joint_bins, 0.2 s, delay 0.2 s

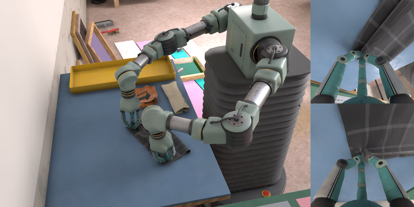R joints 82 -10 -88 39 -121 95 118, 599 105 24, 0 14 -99, 14 98 14, 0, tips 0 -7 147, 7 6 149, -7 1 148. L joints 78 52 -84 88 -123 110 -91, 489 322 24, -17 -10 -98, -3 -99 10, 0, tips 0 6 148, 9 -6 149, -5 -3 149. Torso joints 311. Base. Camera 619 1151 961, -10 -78 -62, -98 16 -5

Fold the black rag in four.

128 128 128 128 128 128 128 46 128 125 128 131 130 128 125 130 128 128 128 128 128 128 128 128 46 128 131 128 131 126 128 125 126 128 128 128 128 128
